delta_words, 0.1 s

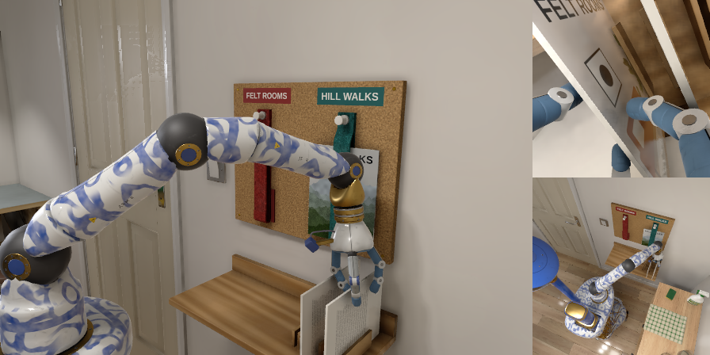R 187 400 754, 11 99 -11, 20 9 98, 48, tips 0 -42 147, 12 7 147, -36 20 147. Base. Camera 554, 0 21 98, 100 0 0

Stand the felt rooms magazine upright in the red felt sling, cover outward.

R right 0 close 1t500500500i500500500m500500500 B500500500
